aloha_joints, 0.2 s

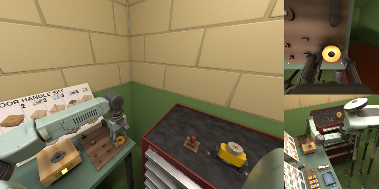R joints -38 106 79 115 70 93 86, 617 -163 23, 0 0 -100, 26 -97 0, 54. Torso joints 618. Base. Camera 232 -52 474, 75 -51 -42, -57 -82 0
[-0.662, 1.853, 1.371, 2.008, 1.226, 1.622, 1.497, 0.45, 0.618, 0.000, 0.000, 0.000]

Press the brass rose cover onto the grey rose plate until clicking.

[-0.662, 1.865, 1.351, 1.997, 1.207, 1.637, 1.501, 0.37, 0.618, 0.000, 0.000, 0.000]
